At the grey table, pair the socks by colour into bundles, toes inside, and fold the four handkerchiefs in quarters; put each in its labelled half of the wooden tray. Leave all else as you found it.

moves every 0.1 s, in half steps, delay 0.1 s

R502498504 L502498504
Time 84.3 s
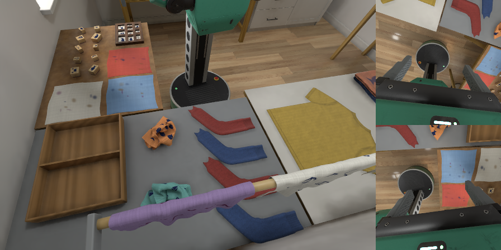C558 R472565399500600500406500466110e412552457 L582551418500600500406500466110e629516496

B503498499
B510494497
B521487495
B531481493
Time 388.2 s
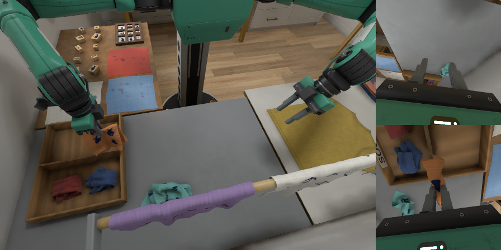C558 R430632322500600500477500597011e374567395 L587622334451587488524500403045e673571412

R422504500
R424506501
R425506499
R425506499
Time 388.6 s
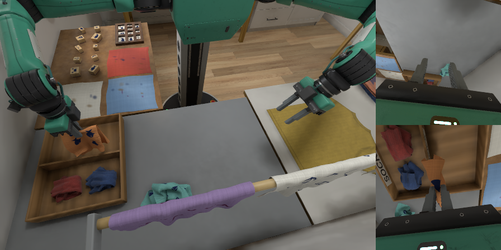C558 R412633321500600500477500597011e370571404 L587622334451587488524500403045e673571412

R427506501502500501500
R428508499
R429508497
R431510498
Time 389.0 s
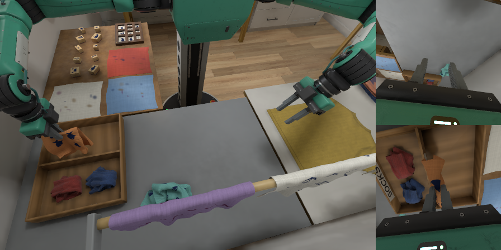C558 R395636320500600501477499597011e369574409 L587622334451587488524500403045e673571412

R437510500
R461504500
hold
hold
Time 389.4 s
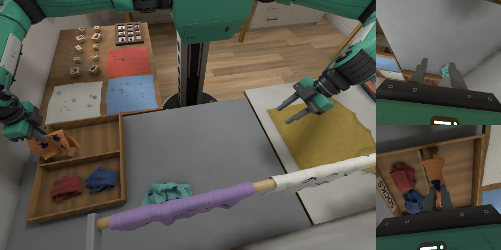C558 R384638319500600501477499597011e368574411 L587622334451587488524500403045e673571412

hold
hold
hold
hold
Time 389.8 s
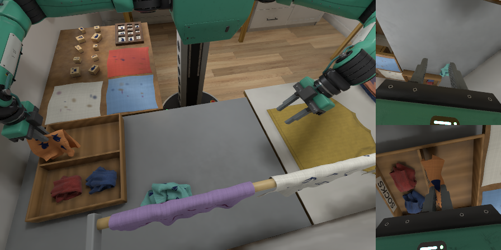C558 R384638319500600500477499597011e368574411 L587622334451587488524500403045e673571412

R503496502
hold
hold
R502496504
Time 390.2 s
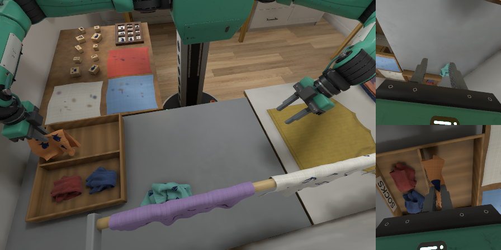C558 R385637319500600501477499597011e368574411 L587622334451587488524500403045e673571412

hold
hold
hold
hold
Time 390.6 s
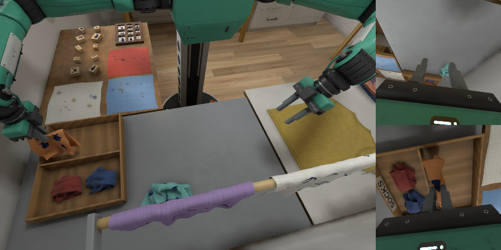C558 R385637319500600500477499597011e368574411 L587622334451587488524500403045e673571412

hold
hold
hold
hold
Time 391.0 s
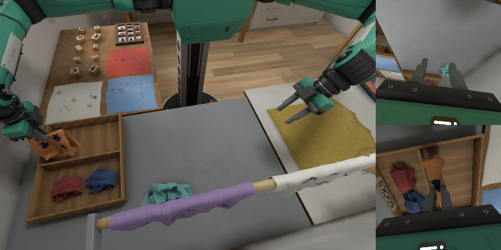C558 R385637319500600500477499597011e368574411 L587622334451587488524500403045e673571412

hold
R498520496
R496542492
R496548492
R496542495
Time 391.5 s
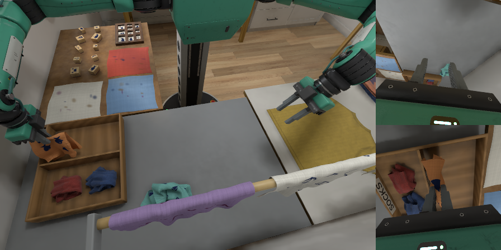C558 R384642318500600501477499597011e369574409 L587622335451587488524500403045e673571412

R496538502
R499534509
R501530513
R499528516
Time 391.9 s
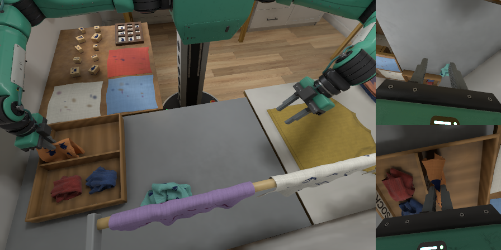C558 R383651317500600501477499597011e369574407 L587622334451587488524500403045e673571412

R496528519
R497526522
R497524522
R496524524
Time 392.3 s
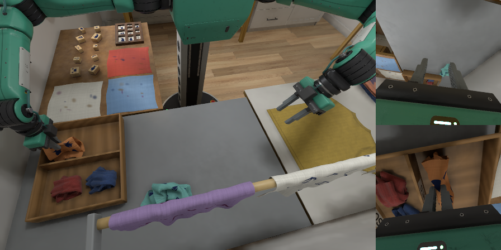C558 R382659321500600501477499597011e369574409 L587622334451587488524500403045e673571412

R497524525
R497524525
R496524527
R496522527
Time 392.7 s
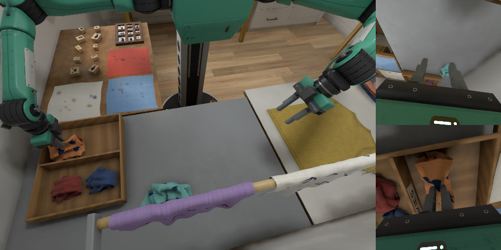C558 R381665326500600500477500597011e368575412 L587622334451587488524500403045e673571412

R496520524
R496520524
R497520525
R497518525
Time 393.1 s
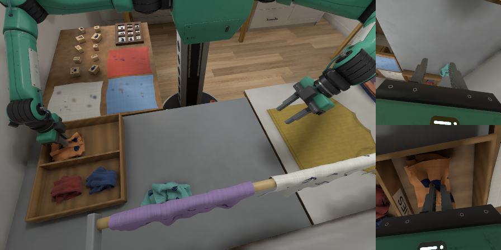C558 R380670331500600501477499597011e367575415 L587622334451587488524500403045e673571412

R497516522
R496514519
R496512519
R498510518
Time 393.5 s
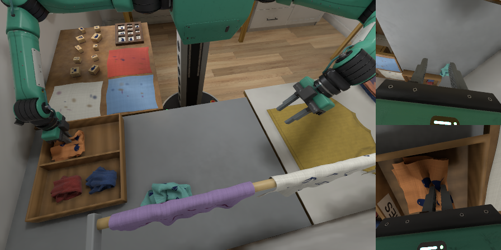C558 R379675336500600501477499597011e367576418 L587622334451587488524500403045e673571412

R500506510
hold
hold
R501498503
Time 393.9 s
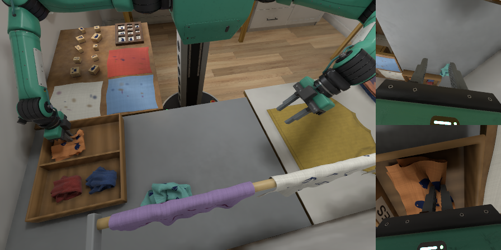C558 R379676338500600500477500597011e367576419 L587622335451587488524500403045e673571412

R501498503500500500510
R500498507
R499498509500500500507
R499498509
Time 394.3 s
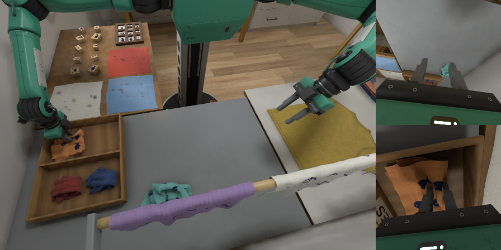C558 R378677338500600501477499597022e367576419 L587622334451587488524500403045e673571412

R500498510499500502511
R500496510
R500496510
hold
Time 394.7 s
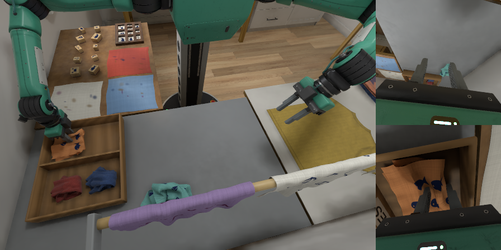C558 R378676340499600500477500597033e366576421 L587622334451587488524500403045e673571412

hold
hold
R502488501
R500478500
